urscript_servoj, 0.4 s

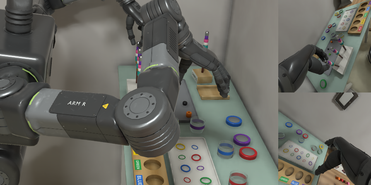R joints 110 35 -72 114 -107 101 -106, 471 -98 1055, 0 0 -100, 100 0 0, 96, tips 15 -12 123, 21 106 124, 4 106 125, -13 107 122, -28 104 102. L joints 138 102 -110 118 103 -76 -17, 364 408 961, 0 0 -100, -81 59 0, 14, tips 17 -32 124, 24 -60 125, 6 -62 124, -10 -43 56, -22 -42 51. Torso joints 208. Base. Camera 235 -1071 1584, 8 87 -48, 100 -7 4
servoj([1.9210, 0.6135, -1.2562, 1.9913, -1.8624, 1.7621, -1.8458]) # right
rq_move(0) # right
set_thumb([0.015, -0.012, 0.123]) # right
set_index([0.021, 0.106, 0.124]) # right
set_middle([0.004, 0.106, 0.125]) # right
set_ring([-0.013, 0.107, 0.122]) # right
set_little([-0.028, 0.104, 0.102]) # right
servoj([2.4132, 1.7771, -1.9174, 2.0607, 1.8036, -1.3299, -0.2966]) # left
rq_move(217) # left
set_thumb([0.017, -0.032, 0.124]) # left
set_index([0.024, -0.060, 0.125]) # left
set_middle([0.006, -0.062, 0.124]) # left
set_ring([-0.010, -0.043, 0.056]) # left
set_little([-0.022, -0.042, 0.051]) # left
set_torso([0.208])
set_base([0.000, 0.000, 0.0000])

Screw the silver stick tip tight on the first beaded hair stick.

servoj([1.9198, 0.6134, -1.2571, 1.9914, -1.8635, 1.7614, -1.8456]) # right
servoj([2.3710, 1.7601, -1.8631, 2.3274, 1.3025, -1.4490, 0.7271]) # left
rq_move(206) # left
set_thumb([0.015, -0.030, 0.124]) # left
set_index([0.023, -0.064, 0.125]) # left
set_middle([0.006, -0.063, 0.125]) # left
set_ring([-0.010, -0.041, 0.064]) # left
set_little([-0.021, -0.040, 0.057]) # left
